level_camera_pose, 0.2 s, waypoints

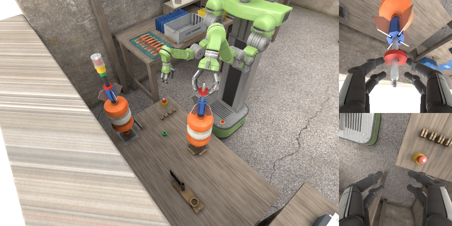R -72 1042 1216, -1 100 0, -54 0 -84, 54, tips 18 -35 146, 18 35 147, -18 34 147, -18 -35 146. L 127 654 676, -22 81 -55, 93 0 -37, 46, tips 18 30 147, 18 -32 147, -18 -29 146, -18 29 147. Base. Camera 1235, -4 77 64, 100 6 0
R482761554499600500446500416054t500500500i500500500m500500500r500500500 L532664419478581445593500463046t500500500i500500500m500500500r500500500 B500500500

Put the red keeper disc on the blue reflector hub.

L532674419478581446593500463031t500497499i500505499
